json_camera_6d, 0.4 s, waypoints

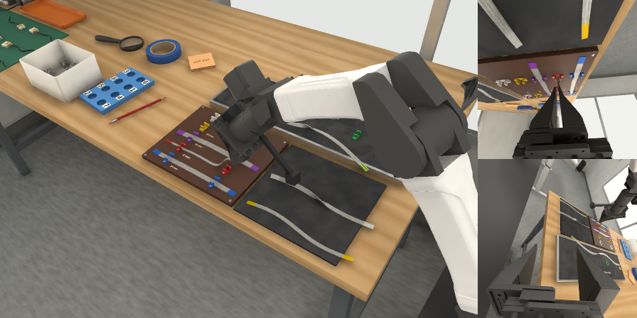R 478 -75 819, -71 70 11, -70 -71 7, 75. L -5 3 894, -46 30 84, -60 59 -54, 5. Camera 1498, -7 -70 -71
{"right": {"position": [0.478, -0.075, 0.819], "rotation": [-0.130, 0.027, -0.991, -0.696, -0.715, 0.071], "gripper": 0.075}, "left": {"position": [-0.005, 0.003, 0.894], "rotation": [0.655, 0.750, 0.095, -0.599, 0.591, -0.540], "gripper": 0.005}}

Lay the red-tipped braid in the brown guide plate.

{"right": {"position": [0.478, -0.075, 0.819], "rotation": [-0.130, 0.027, -0.991, -0.696, -0.715, 0.072], "gripper": 0.075}, "left": {"position": [-0.002, 0.007, 0.896], "rotation": [0.662, 0.745, 0.086, -0.599, 0.594, -0.538], "gripper": 0.004}}
